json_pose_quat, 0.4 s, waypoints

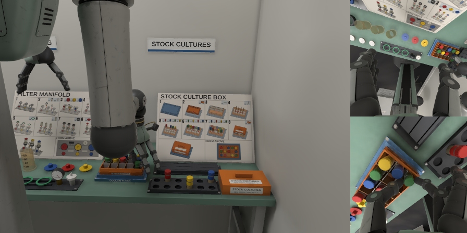R 375 -302 68, -1 -1 -100, -83 -56 1, 21, tips 0 -20 144, 23 87 140, 0 19 147, -23 88 139. L 485 14 334, 0 0 -100, 0 -100 0, 126, tips 0 76 145, 23 -74 147, 0 -74 147, -23 -74 147. Base. Camera -487 -269 529, 93 -18 -32, -19 -98 1
{"right": {"position": [0.375, -0.302, 0.068], "rotation": [0.006, 0.883, -0.470, -0.003], "gripper": 0.021, "thumb": [0.000, -0.020, 0.144], "index": [0.023, 0.087, 0.140], "middle": [0.000, 0.019, 0.147], "ring": [-0.023, 0.088, 0.139]}, "left": {"position": [0.485, 0.014, 0.334], "rotation": [0.001, -1.000, 0.000, 0.001], "gripper": 0.126, "thumb": [0.000, 0.076, 0.145], "index": [0.023, -0.074, 0.147], "middle": [0.000, -0.074, 0.147], "ring": [-0.023, -0.074, 0.147]}, "base": [0.000, 0.000, 0.000]}

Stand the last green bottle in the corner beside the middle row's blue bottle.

{"right": {"position": [0.377, -0.298, 0.084], "rotation": [0.007, 0.882, -0.470, -0.004], "gripper": 0.025, "thumb": [0.000, -0.023, 0.144], "index": [0.023, 0.091, 0.138], "middle": [0.000, 0.021, 0.147], "ring": [-0.023, 0.091, 0.138]}, "left": {"rotation": [0.000, -1.000, 0.000, 0.001]}}
